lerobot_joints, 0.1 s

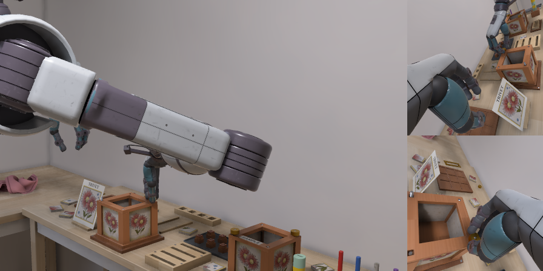R joints 74 30 -88 112 47 -53 31, 547 129 151, 2 4 -100, 53 85 5, 12, tips 22 43 152, 34 75 154, 9 76 154. L joints 133 111 -129 121 104 -51 -40, 434 473 271, 13 -12 -98, -71 68 -17, 36, tips 22 -30 153, 34 -86 155, 9 -86 154. Torso joints 561. Base. Camera -370 -1225 652, 63 76 -18, 77 -64 2
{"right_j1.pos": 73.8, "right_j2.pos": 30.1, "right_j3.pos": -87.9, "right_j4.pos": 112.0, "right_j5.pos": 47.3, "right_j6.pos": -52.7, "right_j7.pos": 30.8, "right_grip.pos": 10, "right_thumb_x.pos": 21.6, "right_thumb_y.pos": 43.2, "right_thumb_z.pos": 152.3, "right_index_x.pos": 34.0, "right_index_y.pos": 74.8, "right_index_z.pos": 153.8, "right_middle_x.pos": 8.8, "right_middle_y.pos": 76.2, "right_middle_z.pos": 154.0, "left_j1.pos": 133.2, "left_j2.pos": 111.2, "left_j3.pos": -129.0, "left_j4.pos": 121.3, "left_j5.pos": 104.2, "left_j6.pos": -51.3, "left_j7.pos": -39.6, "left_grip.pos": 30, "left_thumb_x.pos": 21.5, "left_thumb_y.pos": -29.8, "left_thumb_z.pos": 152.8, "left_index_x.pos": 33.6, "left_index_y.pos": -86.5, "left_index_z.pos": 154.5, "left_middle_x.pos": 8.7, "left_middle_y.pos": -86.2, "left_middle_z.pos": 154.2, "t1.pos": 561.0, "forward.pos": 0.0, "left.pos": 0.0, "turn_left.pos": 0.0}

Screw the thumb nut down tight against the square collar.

{"right_j1.pos": 69.1, "right_j2.pos": 28.1, "right_j3.pos": -84.5, "right_j4.pos": 115.1, "right_j5.pos": 32.9, "right_j6.pos": -65.0, "right_j7.pos": 50.2, "right_grip.pos": 0, "right_thumb_x.pos": 24.0, "right_thumb_y.pos": 69.5, "right_thumb_z.pos": 142.3, "right_index_x.pos": 31.4, "right_index_y.pos": 61.8, "right_index_z.pos": 149.0, "right_middle_x.pos": 8.2, "right_middle_y.pos": 63.0, "right_middle_z.pos": 148.6, "left_j1.pos": 133.2, "left_j2.pos": 111.1, "left_j3.pos": -129.1, "left_j4.pos": 121.2, "left_j5.pos": 104.3, "left_j6.pos": -51.3, "left_j7.pos": -39.6, "left_grip.pos": 31, "left_thumb_x.pos": 21.7, "left_thumb_y.pos": -29.9, "left_thumb_z.pos": 153.0, "left_index_x.pos": 33.6, "left_index_y.pos": -85.9, "left_index_z.pos": 154.6, "left_middle_x.pos": 8.7, "left_middle_y.pos": -86.5, "left_middle_z.pos": 154.3, "t1.pos": 561.1, "forward.pos": 0.0, "left.pos": 0.0, "turn_left.pos": 0.0}
